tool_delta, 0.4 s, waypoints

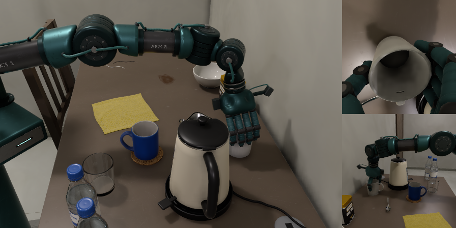R 209 595 728, 20 97 -15, 13 -17 -98, 71, tips 0 -48 144, 35 30 146, 12 42 147, -12 41 147, -35 29 146. Camera 666, 0 58 81, 100 0 0

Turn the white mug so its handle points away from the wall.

R499500502500500500485t500518498i500499500m500487499r500486499l500500500
